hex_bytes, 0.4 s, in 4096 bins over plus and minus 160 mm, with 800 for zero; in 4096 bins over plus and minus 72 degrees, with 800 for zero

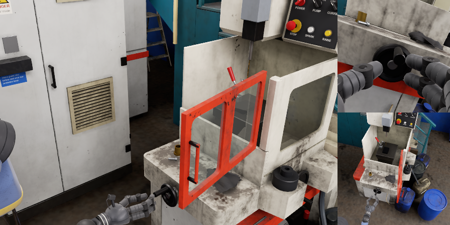R -77 910 1057, 78 0 63, 61 -25 -75, 32, tips 0 -28 176, 15 27 178, -15 27 178. Camera 1756, 0 45 89, 100 -1 0

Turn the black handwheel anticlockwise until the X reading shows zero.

86F8549918027FFC6EE098008677EA8007AD7EC8007B07EC
